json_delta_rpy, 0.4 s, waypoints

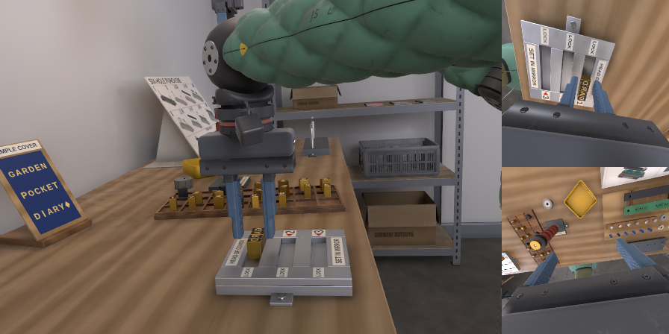R 766 -230 330, 0 0 -100, 0 -100 0, 110. L 669 355 53, 0 0 -100, 100 -7 0, 29. Camera 610 861 234, 11 -97 -20, -99 -10 -7

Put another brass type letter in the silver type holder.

{"right": {"position": {"x": 0.0, "y": -1.1, "z": -0.2}, "rotation": {"roll": 0.1, "pitch": -0.1, "yaw": 0.0}}, "left": {"position": {"x": -6.2, "y": -75.4, "z": 32.9}, "rotation": {"roll": -0.1, "pitch": 0.0, "yaw": -26.2}}}
